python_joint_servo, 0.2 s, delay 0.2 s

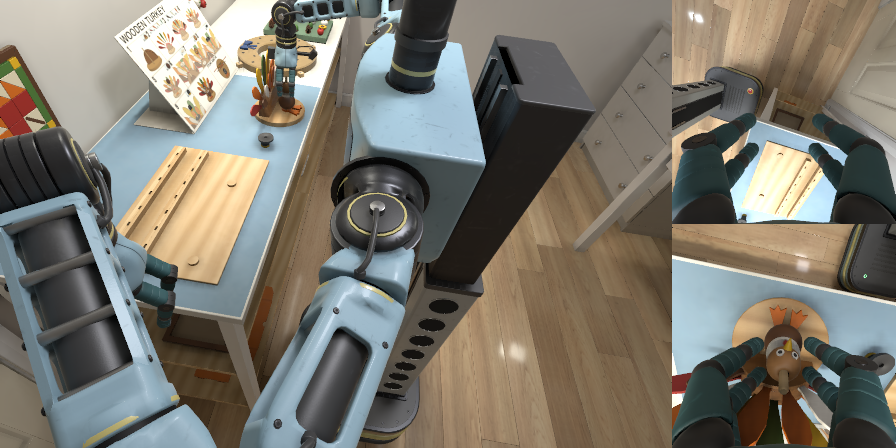R joints 48 98 -64 93 -85 73 74, 365 -561 874, 2 1 -100, -19 98 1, 41, tips 19 -28 131, 19 28 131, -19 29 131, -19 -28 131. L joints 83 81 -62 128 -78 107 69, 352 306 1039, 0 0 -100, 94 35 0, 58, tips 19 37 131, 19 -37 131, -19 -37 131, -19 36 131. Torso joints 670. Base. Camera 105 484 1468, 3 -66 -75, -99 -14 8
right.servo_j([0.835, 1.709, -1.113, 1.618, -1.475, 1.274, 1.296])
right.gripper.move(0.041)
right.move_thumb(0.019, -0.028, 0.131)
right.move_index(0.019, 0.028, 0.131)
right.move_middle(-0.019, 0.029, 0.131)
right.move_ring(-0.019, -0.028, 0.131)
left.servo_j([1.451, 1.421, -1.081, 2.235, -1.353, 1.870, 1.196])
left.gripper.move(0.058)
left.move_thumb(0.019, 0.037, 0.131)
left.move_index(0.019, -0.037, 0.131)
left.move_middle(-0.019, -0.037, 0.131)
left.move_ring(-0.019, 0.036, 0.131)
torso.move(0.670)
base.move(0.000, 0.000, 0.000)

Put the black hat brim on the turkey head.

right.servo_j([0.876, 1.748, -1.034, 1.657, -1.460, 1.406, 1.227])
right.gripper.move(0.059)
right.move_thumb(0.019, -0.037, 0.131)
right.move_index(0.019, 0.038, 0.131)
right.move_middle(-0.019, 0.038, 0.131)
right.move_ring(-0.019, -0.037, 0.131)
left.move_ring(-0.019, 0.037, 0.131)
